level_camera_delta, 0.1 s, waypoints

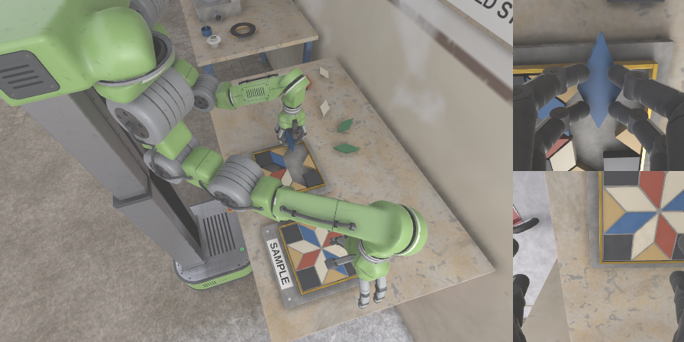R 186 675 163, -1 100 0, -29 0 96, 126, tips 18 -74 147, 18 74 147, -18 74 147, -18 -74 147. L 74 794 664, 0 100 1, 98 0 21, 14, tips 19 15 146, 18 -15 146, -18 -15 146, -18 17 147. Base. Camera 867, -5 83 55, 100 6 0

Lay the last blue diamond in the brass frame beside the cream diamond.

R500500501500500500500i500500500m500500500 L513501405499466499486t500496498i500511496m500510496r500488495 B500500500
